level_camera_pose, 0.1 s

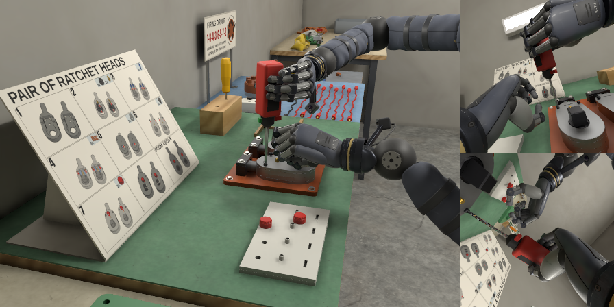R 73 213 891, -92 2 -39, 39 4 -92, 36, tips 14 20 124, 21 71 125, 4 71 125, -13 71 122, -28 87 110. L 101 336 845, -59 61 52, 71 71 -3, 5, tips 18 -32 107, 18 -62 108, 7 -43 74, -10 -40 66, -21 -39 60. Base. Camera 422, 0 37 93, 100 0 0
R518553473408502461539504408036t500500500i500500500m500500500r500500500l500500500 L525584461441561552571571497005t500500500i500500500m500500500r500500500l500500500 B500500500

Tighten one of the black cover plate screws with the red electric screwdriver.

R518555473408503461539505408021t503542483i499477493m501488497r500492498
